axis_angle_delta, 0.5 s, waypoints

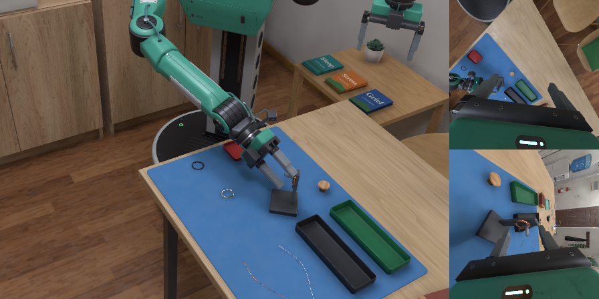R 719 352 95, 35 82 -45, 24 39 89, 62. L 491 512 373, 0 0 -100, 0 100 0, 110. Camera 1748 441 1039, -74 -18 -65, -29 95 7

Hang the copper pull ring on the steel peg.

right position: -1.2 -3.5 2.7; rotation: -0.49 -0.67 0.55 0.2
left position: 0.0 0.1 0.0
